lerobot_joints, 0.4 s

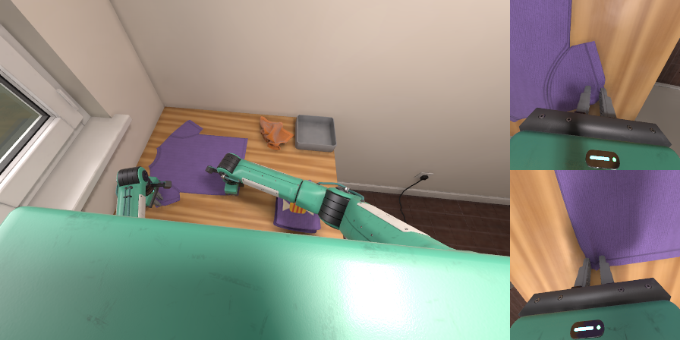R joints 39 -4 -78 67 -143 82 -21, 466 130 14, 1 0 -100, 100 0 1, 17. L joints -8 11 20 100 13 -95 -107, 384 447 14, 0 0 -100, -100 -1 0, 17. Torso joints 841. Base. Head 6 60. Camera 119 8 815, 50 5 -87, 10 -99 0
{"right_j1.pos": 38.6, "right_j2.pos": -3.5, "right_j3.pos": -78.4, "right_j4.pos": 67.1, "right_j5.pos": -143.0, "right_j6.pos": 81.5, "right_j7.pos": -20.9, "right_grip.pos": 15, "left_j1.pos": -8.4, "left_j2.pos": 10.7, "left_j3.pos": 19.9, "left_j4.pos": 99.6, "left_j5.pos": 12.8, "left_j6.pos": -95.2, "left_j7.pos": -107.0, "left_grip.pos": 16, "t1.pos": 840.6, "forward.pos": 0.0, "left.pos": 0.0, "turn_left.pos": 0.0, "pan.pos": 5.9, "tilt.pos": 59.9}

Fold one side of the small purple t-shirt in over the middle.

{"right_j1.pos": 38.9, "right_j2.pos": -4.0, "right_j3.pos": -78.3, "right_j4.pos": 65.7, "right_j5.pos": -142.7, "right_j6.pos": 81.0, "right_j7.pos": -21.5, "right_grip.pos": 9, "left_j1.pos": -7.6, "left_j2.pos": 10.8, "left_j3.pos": 19.6, "left_j4.pos": 98.7, "left_j5.pos": 12.7, "left_j6.pos": -95.2, "left_j7.pos": -106.9, "left_grip.pos": 9, "t1.pos": 840.1, "forward.pos": 0.0, "left.pos": 0.0, "turn_left.pos": 0.0, "pan.pos": 5.9, "tilt.pos": 59.9}
